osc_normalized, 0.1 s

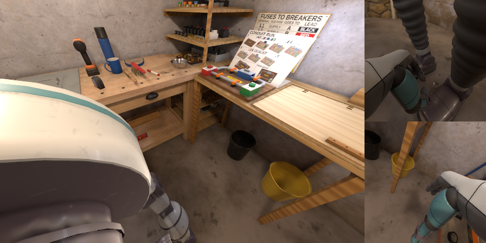R 561 -293 745, -13 -1 -99, 99 1 -13, 119, tips 21 -14 152, 30 130 154, 6 130 155. L 84 50 103, -60 21 -77, 34 94 0, 6, tips 24 -40 134, 27 -77 136, 9 -54 92. Base. Head 60 43. Camera 215 72 1247, 36 63 -68, 87 -50 0

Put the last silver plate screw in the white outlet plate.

[0.000, 0.000, 0.000, 0.000, 0.000, 0.000, -1.00, 0.000, 0.000, 0.000, 0.000, 0.000, 0.000, 0.000, 0.000, 0.000, -0.010, 0.002, -0.003, 0.000, 0.000, 0.000, 0.90, 0.000, 0.000, 0.000, 0.000, 0.000, 0.000, 0.000, 0.000, 0.000, 0.000, 0.000, 0.000, 0.000, 0.000]
